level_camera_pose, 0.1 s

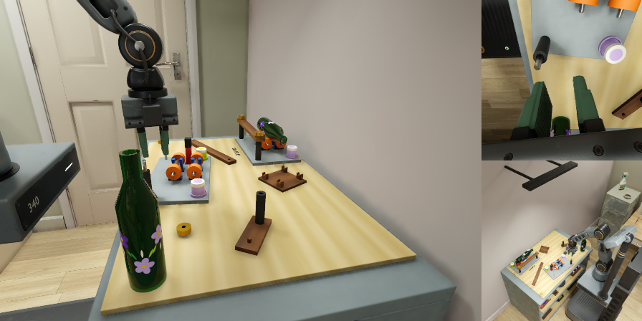R -171 177 506, 0 100 1, 93 -1 37, 27. Base. Camera 317, 0 37 93, 100 -1 0
R457544376500600501593499537027 B500500500

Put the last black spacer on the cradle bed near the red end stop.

R470545372500600501591499541032
